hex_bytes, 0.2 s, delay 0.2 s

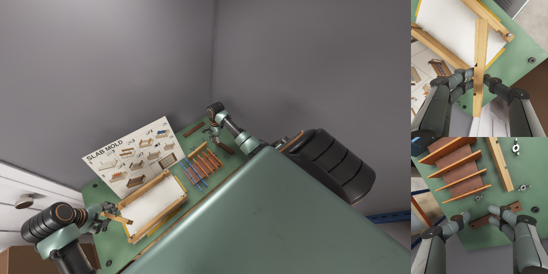R 59 698 484, 4 99 -11, -36 11 93, 31, tips 0 -25 145, 12 23 146, -12 24 146. L -394 649 75, 4 99 16, -26 17 -95, 9, tips 0 13 145, 12 -13 146, -12 -13 146. Base. Camera 1687, 0 80 60, 100 0 0

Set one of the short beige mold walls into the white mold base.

800800800800800800C048008008008008008008008008007FD7DE89B7EB874AD5FFF800800800800800800800800800800800800
